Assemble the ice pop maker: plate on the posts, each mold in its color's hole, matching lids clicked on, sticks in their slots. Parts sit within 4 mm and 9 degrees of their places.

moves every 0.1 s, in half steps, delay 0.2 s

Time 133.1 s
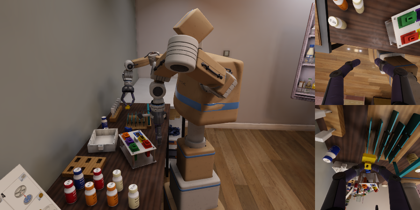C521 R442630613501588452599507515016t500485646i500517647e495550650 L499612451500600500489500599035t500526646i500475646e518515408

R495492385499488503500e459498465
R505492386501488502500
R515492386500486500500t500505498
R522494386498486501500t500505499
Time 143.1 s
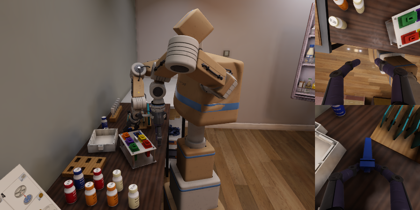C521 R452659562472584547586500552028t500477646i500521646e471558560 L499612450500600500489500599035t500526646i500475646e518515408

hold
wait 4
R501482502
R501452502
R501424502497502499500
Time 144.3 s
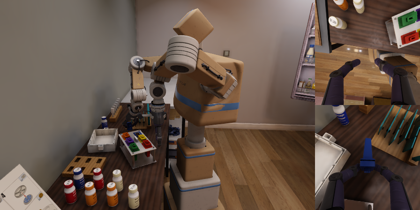C521 R452646561472585545586501551026t500478645i500520646e469546563 L499612450501600500489500599035t500526646i500475646e518515408

R501444502471502481500
R503444498468502481500
R506444491465504480500
R510448486468504481500
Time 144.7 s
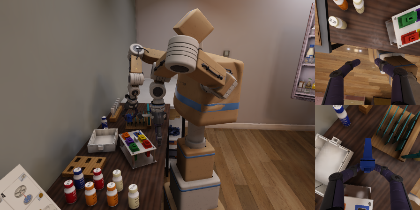C521 R453632561481593531586500550026t500478645i500520646e467530578 L499612451501600500489500599035t500526646i500475646e518515408

R511450481468502481500
R513454477466502482500
R516460470466502482500
R520470465466502482500
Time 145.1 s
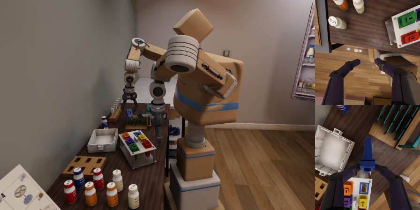C521 R454621557495600508587500549026t500478645i500520646e469523597 L499612451500600500489500599035t500526646i500475646e518515408

R521478459466504482500
R523486458466504482500e503522537
R524494457467502484500
R523498456467502484500
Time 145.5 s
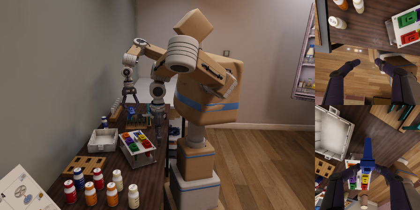C521 R458615549508598483588501547026t500478645i500520646e471525609 L499612451500600500489500599035t500526646i500475646e518515408

R525502454466502482500
R523506456466502482500
R526510456464502483500
R524516457466504485500
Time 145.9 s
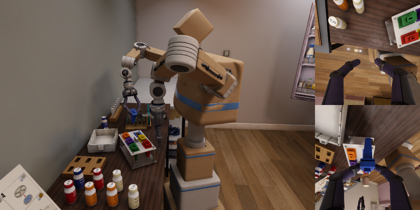C521 R463614539520590460589500545026t500478645i500520646e471532616 L499612451500600500489500599035t500526646i500475646e518515408

R522522461466504485500
R515530473472502487500
R508536487479502490500
R507530496487502495500
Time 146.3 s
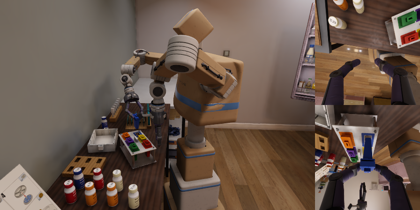C521 R468617529529574440590500544026t500478645i500520646e470544620 L499612451500600500489500599035t500526646i500475646e518515408

R504514499
R503502501
hold
hold
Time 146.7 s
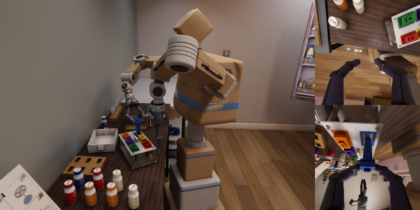C521 R469623527532566432590500543026t500478645i500520646e471552622 L499612451500600500489500599035t500526646i500475646e518515408

hold
hold
R502496499
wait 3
R503504498
R504514495502500499500
R505528497
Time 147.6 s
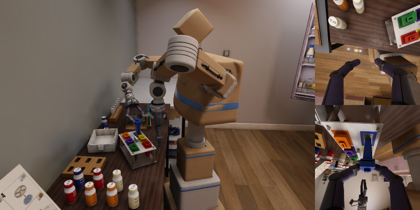C521 R469623527532566432590500543026t500478645i500520646e471552622 L499612451501600500489500599035t500526646i500475646e518515408

R504538499
R503548501
R503554501
R503546501e495524482
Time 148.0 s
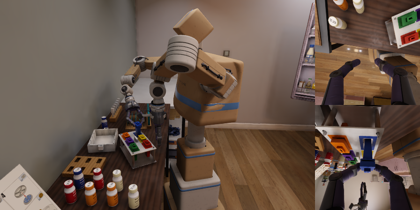C521 R469630527532566432590499543026t500478645i500520646e470557619 L499612451500600500489500599035t500526646i500475646e518515408

R503536501e498516487
R501524502
R503516501
hold
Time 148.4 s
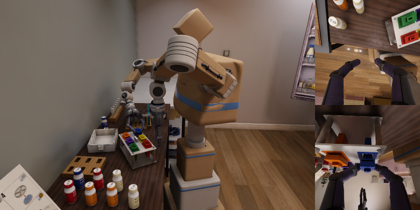C521 R469639527532566432590499543026t500478645i500520646e470560617 L499612451500600500489500599035t500526646i500475646e518515408

R503500501
hold
hold
Rt500509497i500487496
R503496501t500501500i500499500
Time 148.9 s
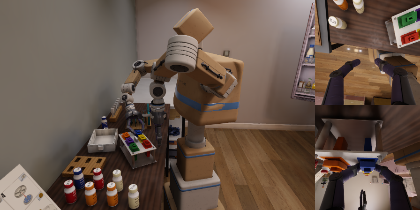C521 R469641527532566432590499543028t500478646i500521646e470562616 L499612451501600500489500599035t500526646i500475646e518515408

Rt500498500i500502500
Rt500496500i500504500
Rt500496500i500504500
R503492501
R503470501i500503500
R499448503500504500500t500499500
R495448513503512501500t500499500
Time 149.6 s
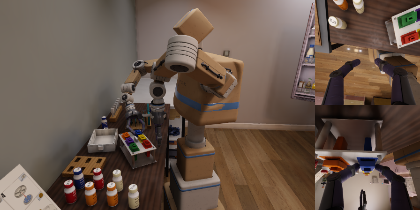C521 R469641527532566432590499543036t500473646i500525647e470562616 L499612451501600500489500599035t500526646i500475646e518515408

R489462527503520501500t500499500i500501500
R482474541504528502500
R474480554507532503500
R470486559508536502500
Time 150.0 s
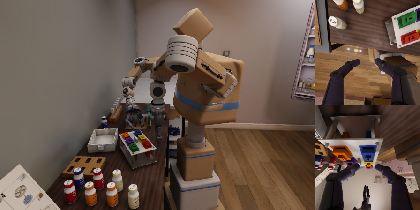C521 R467632529526567431594499535039t500472646i500527647e472556623 L499612451501600500489500599035t500526646i500475646e518515408

R469490562507536500500
R469492562507536500500
R468494560507536500500e534486540
R468496560507536500500
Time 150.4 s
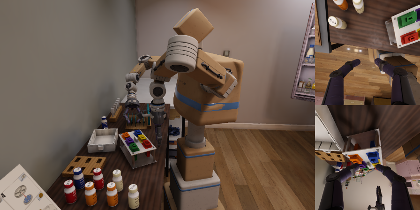C521 R460629541508571430599499510040t500472646i500528647e480554635 L499612451501600500489500599035t500526646i500475646e518515408

R468498560507538500500
R469496562507538500500
R469496562509538499500
R468496560508536497500
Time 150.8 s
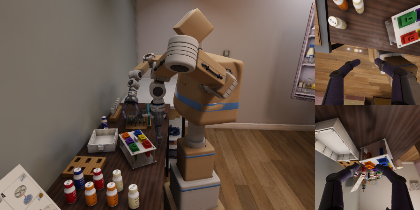C521 R452629555489574434599499483040t500472646i500528647e488552644 L499612451501600500489500599035t500526646i500475646e518515408

R465496560508538497500
R465496560508538497500
R467496558506538498500
R470498559505536497500
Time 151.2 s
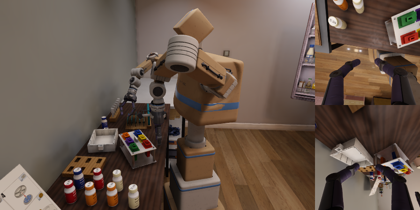C521 R445628568474578443590499457040t500472646i500528647e494552649 L499612451501600500489500599035t500526646i500475646e518515408

R470496559507536496500
R467496558507538496500
R469496557507536496500
R467496558507536496500
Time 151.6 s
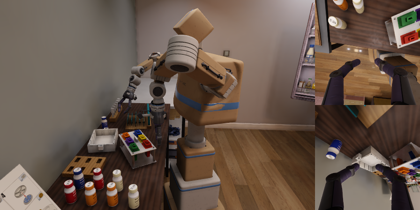C521 R437628581462581455575499434040t500472646i500528647e498551652 L499612451501600500489500599035t500526646i500475646e518515408

R465496560506538494500e488490493
R467496558506538494500e486490493
R467496558506538494500e483492490
R466496557504538495500e482494488
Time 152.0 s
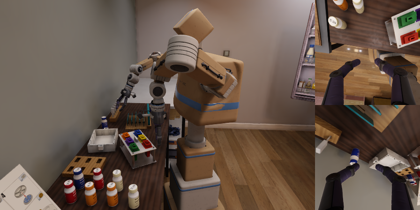C521 R429628595455584470555499416040t500472646i500528647e498550652 L499612451500600500489500599035t500526646i500475646e518515408

R464496558504538495500e478494486
R467500558503536493500e477496484
R469504557503536493500e473498482
R469508555503536493500e473498477
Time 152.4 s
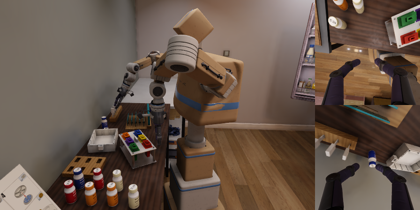C521 R421628608453587485530499404040t500472646i500528647e495548650 L499612451500600500489500599035t500526646i500475646e518515408

R474512547501532494500
R481518532502524496500
R491522518503516498500
R499514506502510499500
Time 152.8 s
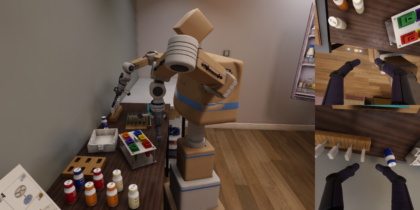C521 R414631620455589497505499400040t500472646i500528647e491548646 L499612451500600500489500599035t500526646i500475646e518515408

hold
hold
hold
hold
